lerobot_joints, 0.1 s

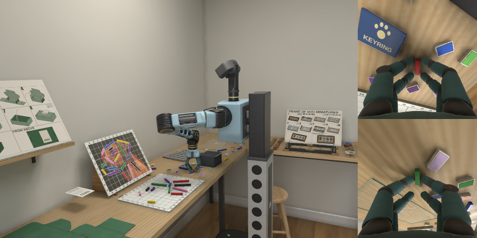R joints 61 92 -99 46 -45 73 -30, 264 -695 23, 14 26 -96, -87 49 0, 14, tips 19 -15 131, 19 15 131, -19 15 131, -19 -15 131. L joints 92 43 -121 137 -112 69 -60, 279 120 17, 0 0 -100, -93 -37 0, 14, tips 18 15 131, 19 -15 131, -19 -15 131, -19 14 131. Torso joints 655. Base. Camera -447 1567 585, 48 -86 -15, -87 -48 -4
{"right_j1.pos": 61.4, "right_j2.pos": 92.5, "right_j3.pos": -98.9, "right_j4.pos": 46.2, "right_j5.pos": -44.8, "right_j6.pos": 72.5, "right_j7.pos": -29.6, "right_grip.pos": 12, "right_thumb_x.pos": 18.9, "right_thumb_y.pos": -14.7, "right_thumb_z.pos": 131.1, "right_index_x.pos": 18.6, "right_index_y.pos": 15.3, "right_index_z.pos": 131.1, "right_middle_x.pos": -18.6, "right_middle_y.pos": 14.7, "right_middle_z.pos": 131.1, "right_ring_x.pos": -18.6, "right_ring_y.pos": -14.9, "right_ring_z.pos": 131.1, "left_j1.pos": 91.6, "left_j2.pos": 42.5, "left_j3.pos": -120.8, "left_j4.pos": 136.7, "left_j5.pos": -112.0, "left_j6.pos": 69.1, "left_j7.pos": -60.3, "left_grip.pos": 12, "left_thumb_x.pos": 18.3, "left_thumb_y.pos": 14.7, "left_thumb_z.pos": 131.0, "left_index_x.pos": 18.6, "left_index_y.pos": -15.2, "left_index_z.pos": 131.1, "left_middle_x.pos": -18.6, "left_middle_y.pos": -15.0, "left_middle_z.pos": 131.1, "left_ring_x.pos": -18.6, "left_ring_y.pos": 14.4, "left_ring_z.pos": 131.4, "t1.pos": 655.4, "forward.pos": 0.0, "left.pos": 0.0, "turn_left.pos": 0.0}

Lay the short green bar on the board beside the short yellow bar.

{"right_j1.pos": 60.9, "right_j2.pos": 92.1, "right_j3.pos": -99.3, "right_j4.pos": 45.9, "right_j5.pos": -44.2, "right_j6.pos": 72.0, "right_j7.pos": -29.9, "right_grip.pos": 4, "right_thumb_x.pos": 18.9, "right_thumb_y.pos": -9.7, "right_thumb_z.pos": 131.1, "right_index_x.pos": 18.6, "right_index_y.pos": 10.3, "right_index_z.pos": 131.1, "right_middle_x.pos": -18.6, "right_middle_y.pos": 9.7, "right_middle_z.pos": 131.1, "right_ring_x.pos": -18.6, "right_ring_y.pos": -9.9, "right_ring_z.pos": 131.1, "left_j1.pos": 91.2, "left_j2.pos": 42.6, "left_j3.pos": -121.1, "left_j4.pos": 136.5, "left_j5.pos": -112.7, "left_j6.pos": 68.8, "left_j7.pos": -60.2, "left_grip.pos": 4, "left_thumb_x.pos": 18.3, "left_thumb_y.pos": 9.7, "left_thumb_z.pos": 131.0, "left_index_x.pos": 18.6, "left_index_y.pos": -10.2, "left_index_z.pos": 131.1, "left_middle_x.pos": -18.6, "left_middle_y.pos": -10.0, "left_middle_z.pos": 131.1, "left_ring_x.pos": -18.6, "left_ring_y.pos": 8.4, "left_ring_z.pos": 131.4, "t1.pos": 655.4, "forward.pos": -0.1, "left.pos": -0.1, "turn_left.pos": 0.0}
